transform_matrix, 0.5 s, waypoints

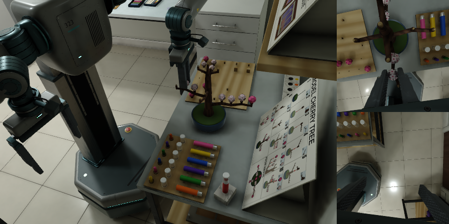R 383 -400 287, 0 0 -100, 0 -100 0, 128. L 481 104 192, 1 1 -100, 22 -98 0, 25. Camera 950 -577 868, -46 54 -71, 82 55 -11
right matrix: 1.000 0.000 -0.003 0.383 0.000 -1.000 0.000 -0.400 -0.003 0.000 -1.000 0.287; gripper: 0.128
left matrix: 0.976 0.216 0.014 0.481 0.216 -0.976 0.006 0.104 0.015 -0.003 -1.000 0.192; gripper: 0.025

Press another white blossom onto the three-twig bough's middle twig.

right matrix: 1.000 0.000 -0.001 0.383 0.000 -1.000 -0.001 -0.400 -0.001 0.001 -1.000 0.287
left matrix: 0.976 0.218 -0.002 0.482 0.218 -0.976 0.003 0.105 -0.001 -0.004 -1.000 0.198; gripper: 0.038
